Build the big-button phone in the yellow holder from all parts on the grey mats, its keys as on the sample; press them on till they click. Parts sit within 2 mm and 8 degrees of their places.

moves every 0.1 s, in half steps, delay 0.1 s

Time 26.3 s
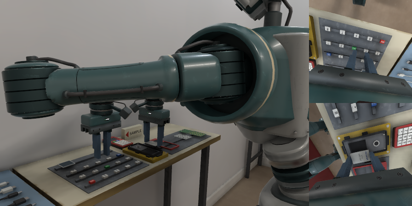C510 R500581459501600500423500564051e557524506 L462575419500600501436501423023e453517344

R490514483
hold
hold
hold
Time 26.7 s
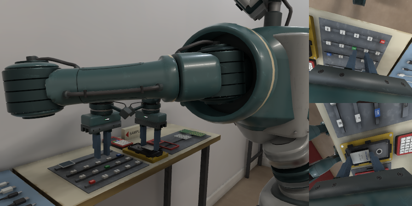C510 R498583456500600500423500564051e556526505 L462575419500600501436501423023e453517344

R498508501
R498514501
R498516501
R498512501
R500508500
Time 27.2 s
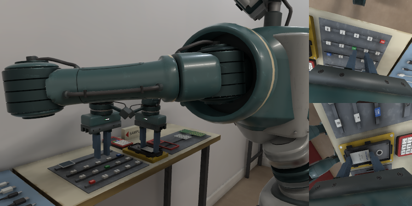C510 R498585457500600500423500564051e556527505 L462575419500600501436501423023e453517344

hold
hold
R503500501
R503498501
R503500501
